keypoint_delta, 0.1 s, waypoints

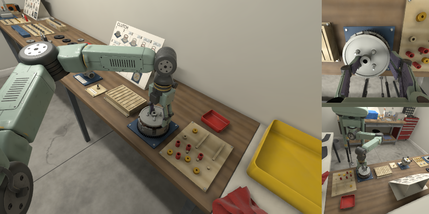R 27 457 461, -2 100 3, 74 4 -67, 73. Base. Camera 547, 5 66 75, 100 -8 0

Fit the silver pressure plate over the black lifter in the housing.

R501510501504500492492499504 B500500500
